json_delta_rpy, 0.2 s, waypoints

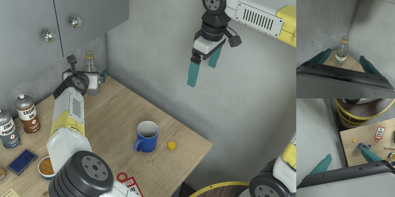R 438 -266 329, 0 0 -100, 0 100 0, 110. L 818 -127 188, 50 -72 -48, -81 -58 3, 110. Camera 130 441 997, 40 -55 -73, -77 -64 6

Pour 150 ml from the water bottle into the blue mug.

{"right": {"position": {"x": -0.1, "y": -0.5, "z": -0.4}}, "left": {"position": {"x": 14.9, "y": 7.0, "z": 4.0}, "rotation": {"roll": -2.3, "pitch": -3.1, "yaw": 1.6}}}
